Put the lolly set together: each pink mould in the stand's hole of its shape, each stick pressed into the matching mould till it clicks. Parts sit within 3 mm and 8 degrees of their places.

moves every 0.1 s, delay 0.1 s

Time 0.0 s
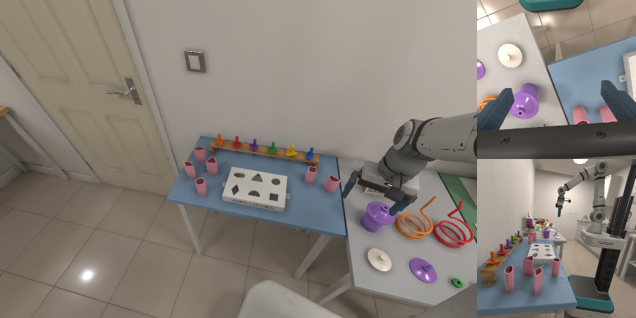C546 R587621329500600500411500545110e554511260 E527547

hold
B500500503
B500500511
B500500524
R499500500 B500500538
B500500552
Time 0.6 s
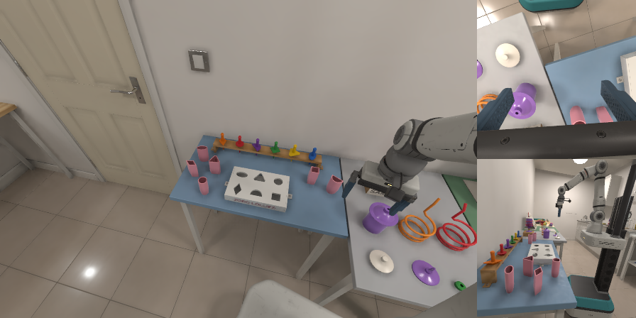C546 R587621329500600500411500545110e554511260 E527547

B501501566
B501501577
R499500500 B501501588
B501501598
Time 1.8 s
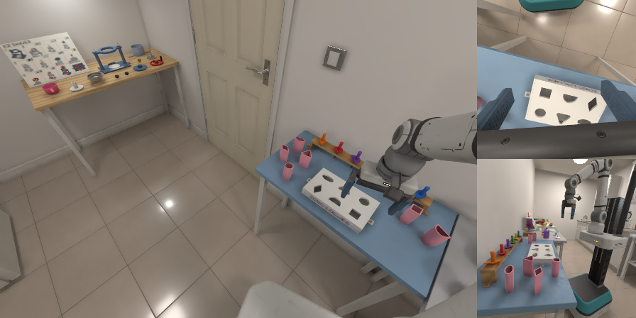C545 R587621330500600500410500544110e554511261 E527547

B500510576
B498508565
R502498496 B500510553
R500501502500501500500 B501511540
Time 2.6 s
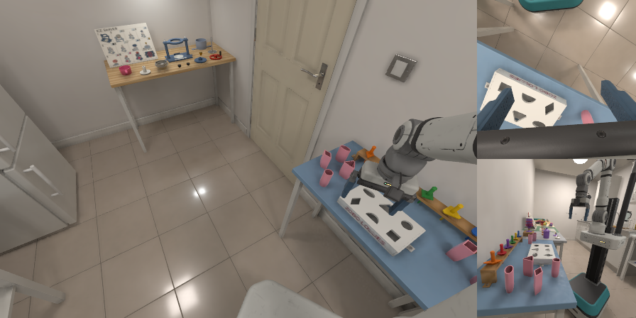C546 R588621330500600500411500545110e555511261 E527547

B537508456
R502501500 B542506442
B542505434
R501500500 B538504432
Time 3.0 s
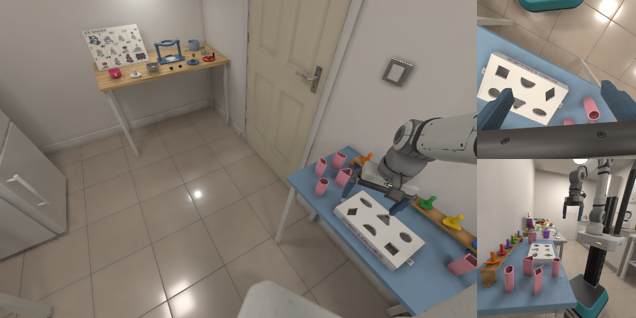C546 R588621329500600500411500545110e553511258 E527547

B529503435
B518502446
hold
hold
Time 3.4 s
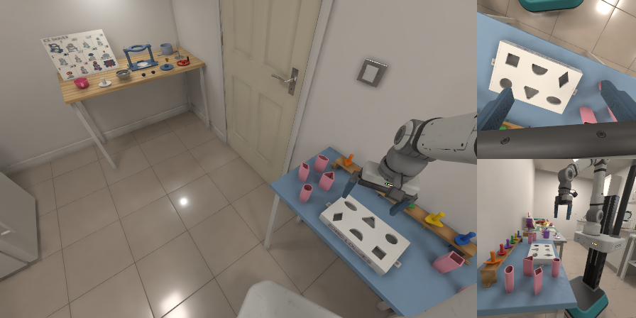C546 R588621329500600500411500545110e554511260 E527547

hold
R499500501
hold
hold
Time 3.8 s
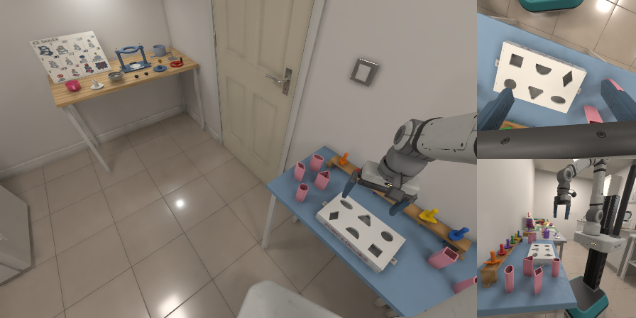C546 R587621329500600500411500545110e554511260 E527547

hold
hold
R500500500
hold
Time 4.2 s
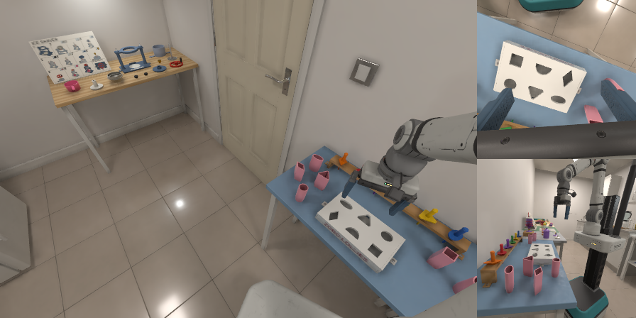C546 R587621329500600500411500545110e554511260 E527547

B500500500 E494500
E473501
E441501
E407502
E381502
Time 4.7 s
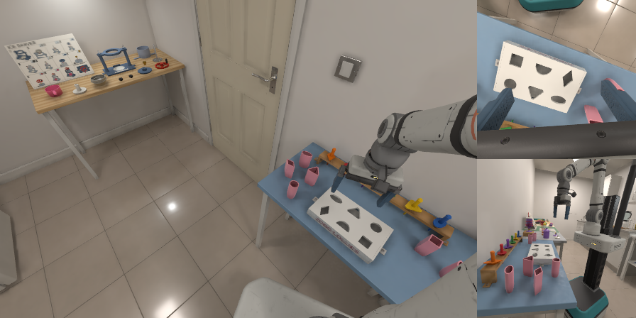C546 R572621341500600500405500531110e550511268 E518547

E369503
E373503
E391502
E423501
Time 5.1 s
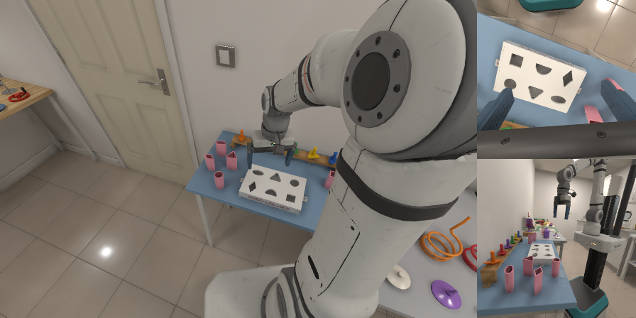C546 R505621364500600500403500477110e524511289 E487547

hold
hold
hold
hold
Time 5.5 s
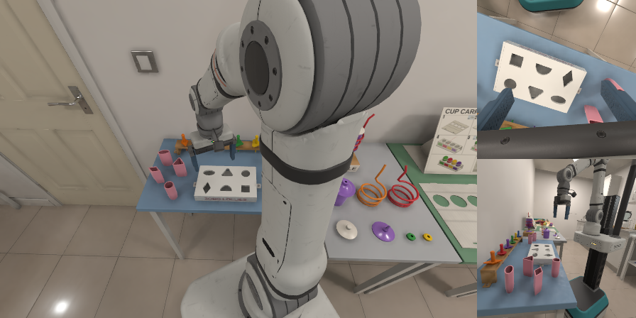C547 R479621363500600500409500459110e513511293 E476548

hold
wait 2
R492500503500499500460
R482500508500498500460
R469500514500497500460
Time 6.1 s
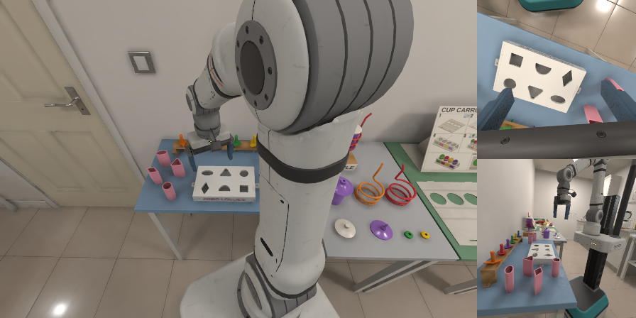C547 R476621364500600500410500457110e510511296 E475548

R459501518500496500460
R454502519500495500460
R453503520500494500462
R453504520500495501500
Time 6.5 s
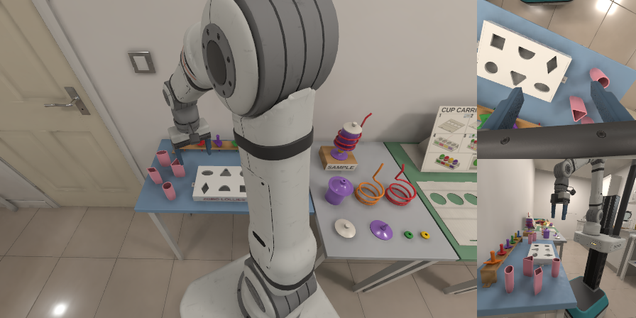C547 R461621370501600499412500452080e503514304 E475548

R453506520500495501500
R453508520501495501500
R454511520501495501500
R455514519500495500500
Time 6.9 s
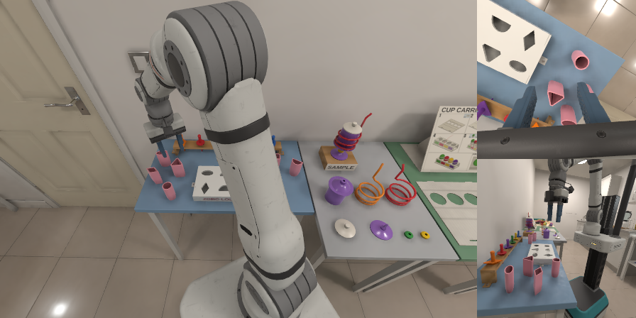C547 R440624379500600500416500446051e491521316 E475548

R456517519500494500500
R458522519501494501500
R461527517501495501500
R465533515500495501500
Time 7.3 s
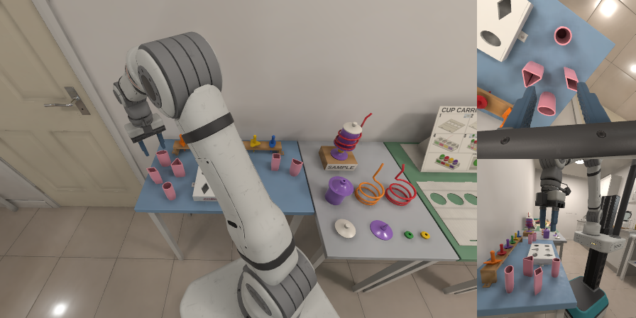C547 R419633388500600500422500438051e473535329 E475548

R470539513500495501500
R478543510501495501500
R486543506501495500500
R493534503501496500500
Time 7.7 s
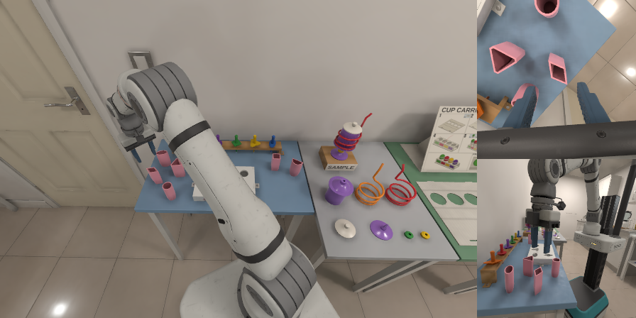C547 R408648393500600500426500433051e465546335 E475548

R497524501500498501500
R500511500500499501500
hold
hold
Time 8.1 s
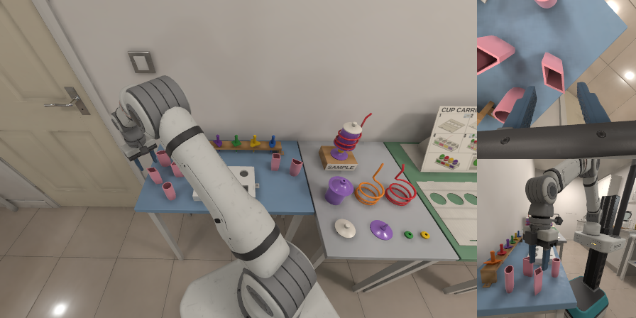C547 R406659394500600500429500430051e461552338 E475548

R501500500
hold
R501503500
R502509500
R502519500
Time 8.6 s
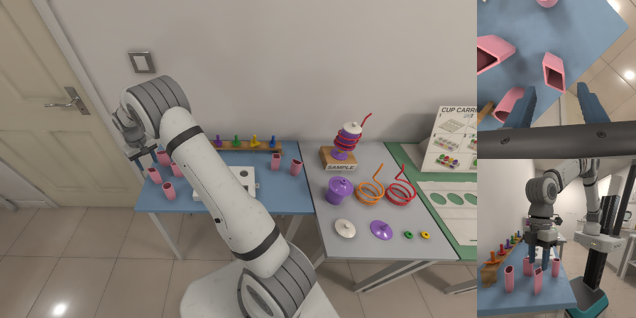C547 R406660394500600500429500430051e461552339 E475548

R502529500
R501530500
R500523500
R500513500500500500468
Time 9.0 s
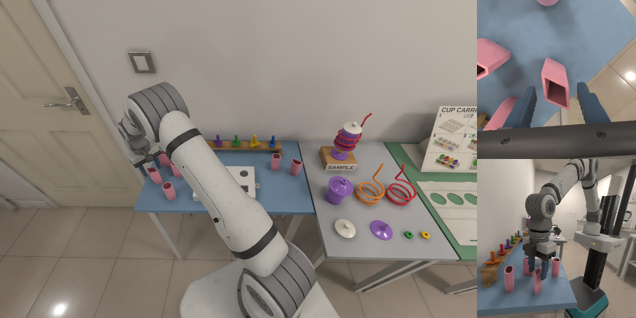C547 R407670394500600500429500430051e459557341 E475548

R501507500
R500503500
hold
hold
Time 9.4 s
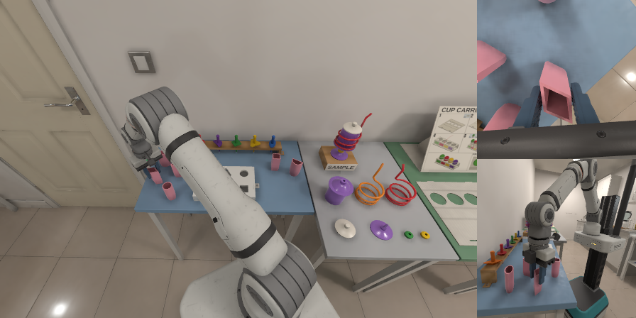C547 R407674394500600500429500430031e458560342 E475548

hold
R501490500500502500500
R502479499500505500500
R506464498500513500500
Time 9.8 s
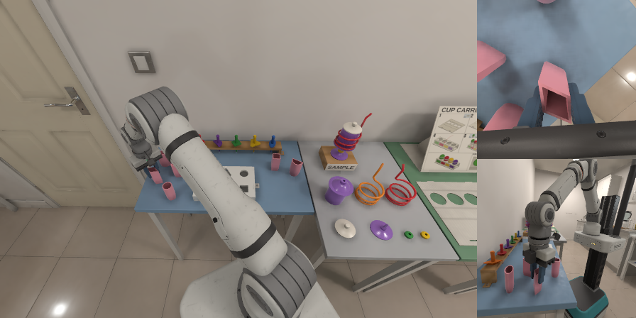C547 R407672394500600500427500431028e459557341 E475548

R511455497500521500500
R523456494500525500500
R535464490500526500500
R544476488500526500500
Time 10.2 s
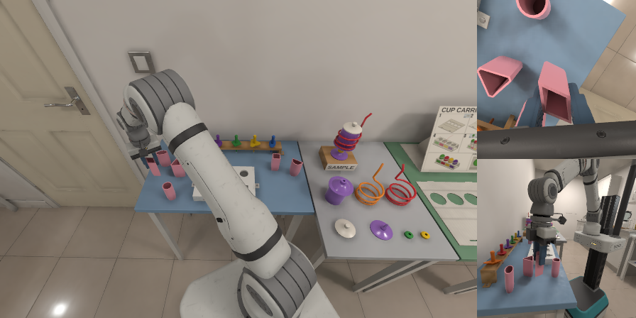C547 R414654392500600501409500458028e469542335 E475548

R549486487499526500500
R552495487499526499500
R552500487500526499500
R552505486500525500500
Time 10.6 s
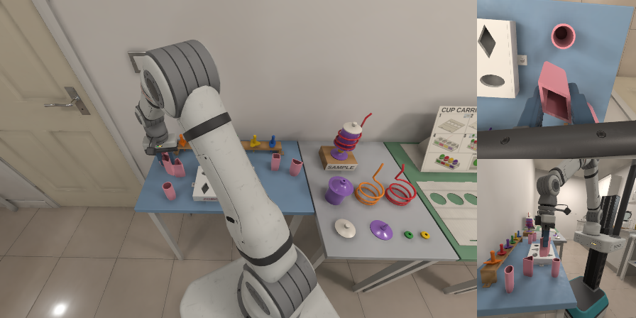C547 R433649387500600500400500491028e479533330 E475548

R551509486500525500500
R548516487500526499500
R542523488499524499500
R527524493500519500500
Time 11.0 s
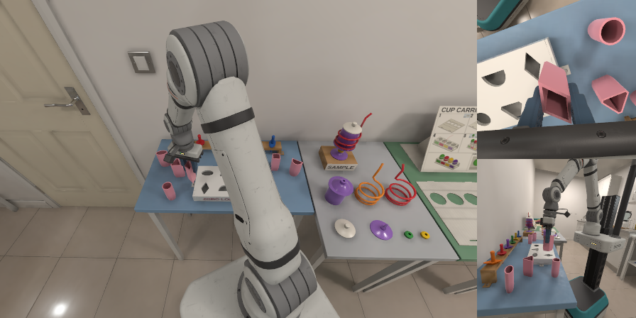C547 R455653381500600500405500530028e488527328 E475548

R512520497500513500500
R503511499
hold
hold
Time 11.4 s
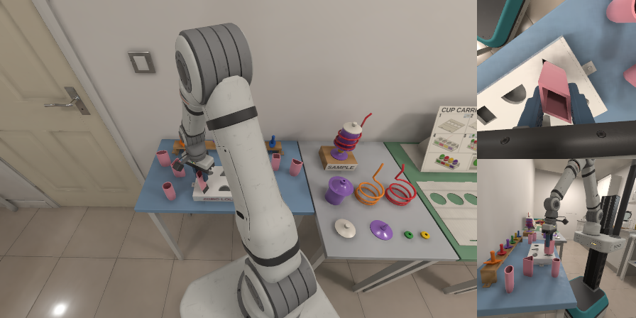C547 R463662379500600500413500549028e490529331 E475548

hold
R503505499500501500500
R506510499
R505513500
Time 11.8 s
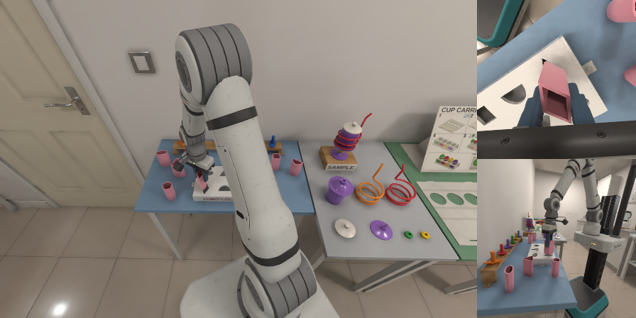C547 R463663379500600500413500549028e490529332 E475548

R502515500
R501516500
R500515500
R500512500
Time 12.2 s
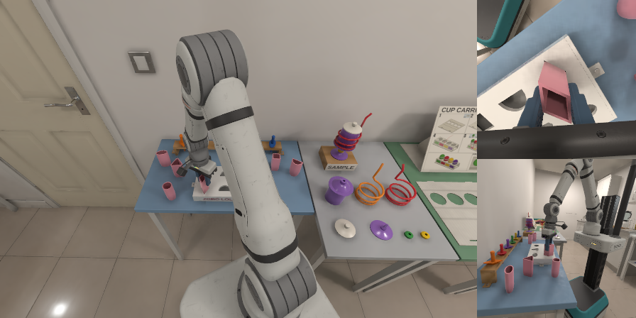C547 R464670379500600500413500550028e488533337 E475548

R500508500
hold
hold
hold
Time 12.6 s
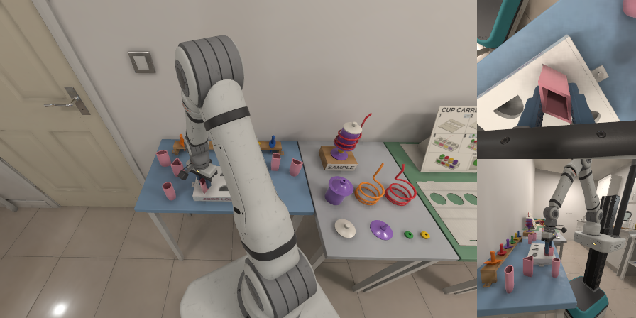C547 R464673379500600500413500550028e487535338 E475548

hold
R500500500500500500513
R500499500
R500498500
R500497499
R500491499
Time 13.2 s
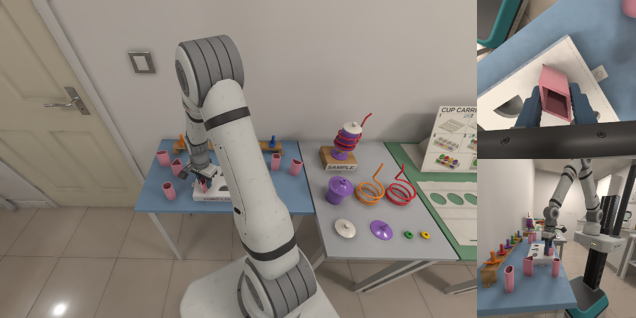C547 R464673379500600500413500550037e487534338 E475548

R500484500
R498473500
R493466499500499500518
R477472496500498500500
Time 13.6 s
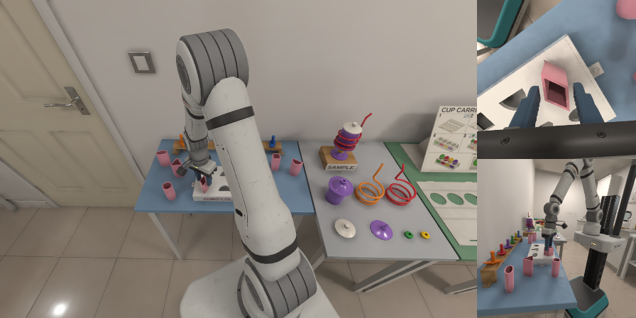C547 R464666379500600500413500550041e489530333 E475548

R461485494500497500500
R451495494500496500500
R449500493500496500500
R449502492500496500500
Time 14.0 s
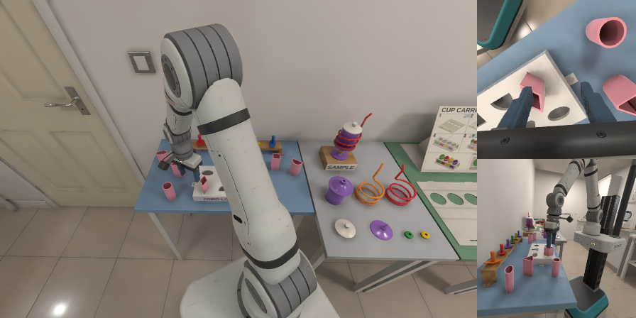C547 R449658377500600500411500546059e485529328 E475548

R452504492500497500500
R464506495500497501500
R478507497
R490505499
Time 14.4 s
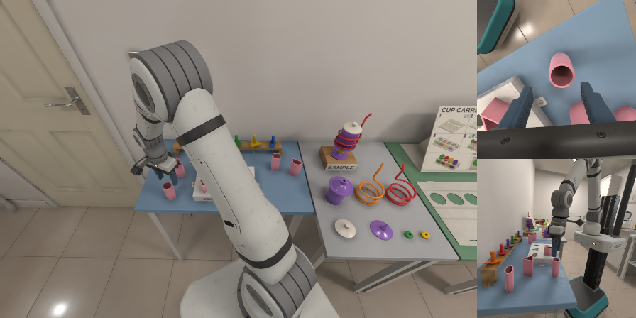C547 R429660374501600500409500541059e473535328 E475548

hold
hold
R500499500
R500500500500499500500
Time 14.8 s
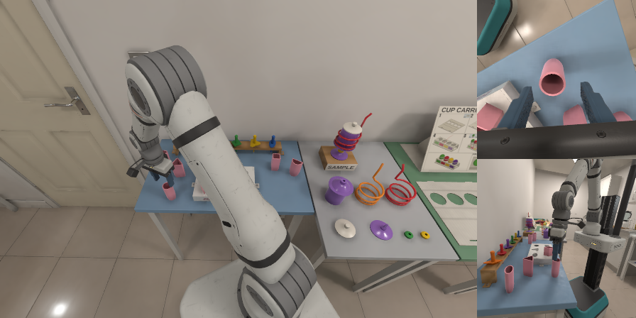C547 R427661374500600500409500541059e472535328 E475548

R502503500500496500500
R504508501500492500500
R505519501500491500500
R504529501500493500500
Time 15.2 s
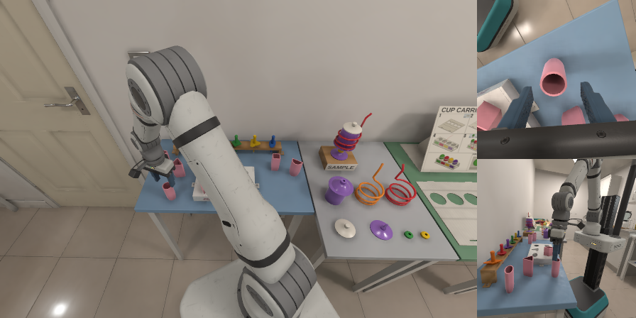C547 R427662374500600500406500535059e472536329 E475548

R502528500500496500500
R501520500500499500468
R500511499500500500500
R500505500
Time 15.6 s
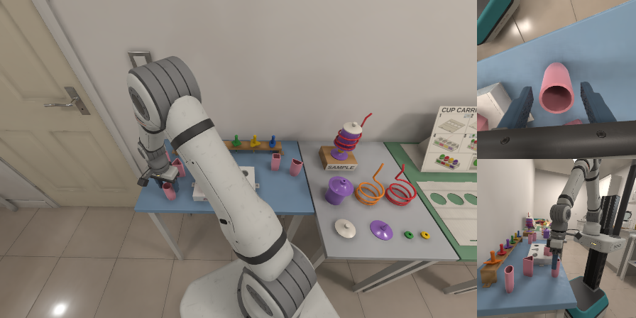C547 R429674374500600500404500529059e468542333 E475548

hold
hold
hold
hold
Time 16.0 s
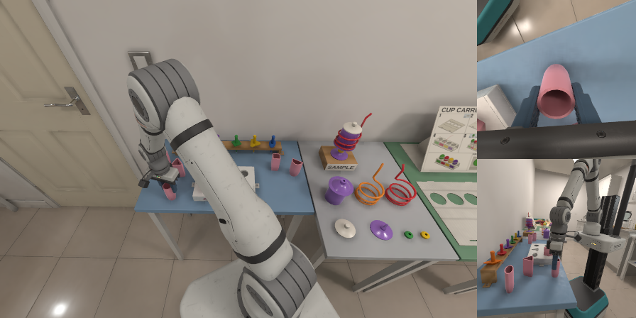C547 R428675374500600500404500528037e467542334 E475548

R500490500
R502478500
R508465502500499500500
R515457504500498500500
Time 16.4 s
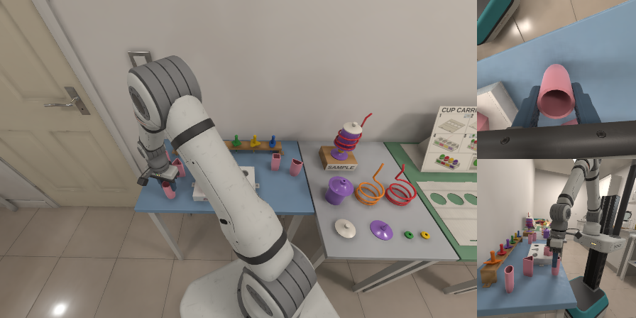C547 R429668374500600500404500528037e472537330 E475548

R526457508500498500500
R536463512
R543473514500499499500
R547481516500498499500
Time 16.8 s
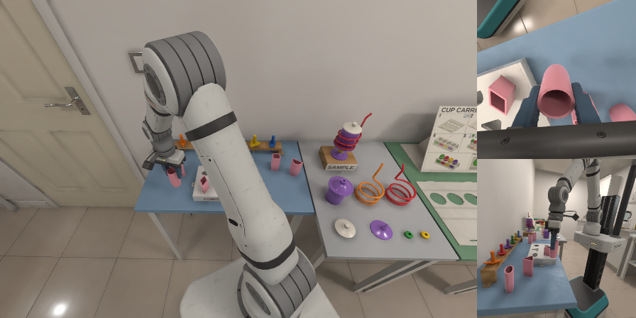C547 R442651379499600500403499526037e485527325 E475548

R550487516500498499500
R552491517500498499500
R552496517500498500500
R552499517500498500500
